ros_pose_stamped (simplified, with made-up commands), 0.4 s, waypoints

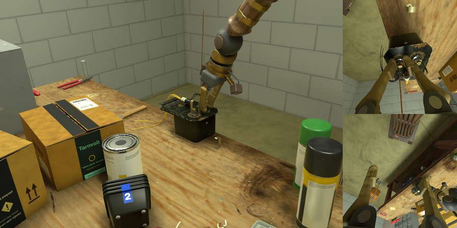R 363 22 379, 0 0 -100, 0 100 0, 100. L 561 298 99, 33 -13 -94, 35 94 0, 15. Camera 322 1119 468, 36 -83 -42, -93 -37 -6
right_pose: {position: {x: 0.3628, y: 0.0217, z: 0.3787}, orientation: {x: 0.000, y: -1.000, z: 0.002, w: 0.001}}
right_gripper: {position: 0.1000}
left_pose: {position: {x: 0.5614, y: 0.2984, z: 0.0986}, orientation: {x: 0.176, y: 0.968, z: -0.033, w: 0.177}}
left_gripper: {position: 0.0152}

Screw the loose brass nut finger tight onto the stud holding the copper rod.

right_pose: {position: {x: 0.3628, y: 0.0213, z: 0.3787}, orientation: {x: 0.000, y: -1.000, z: 0.001, w: 0.000}}
left_pose: {position: {x: 0.5613, y: 0.2996, z: 0.1008}, orientation: {x: 0.053, y: 0.982, z: -0.010, w: 0.181}}
left_gripper: {position: 0.0082}
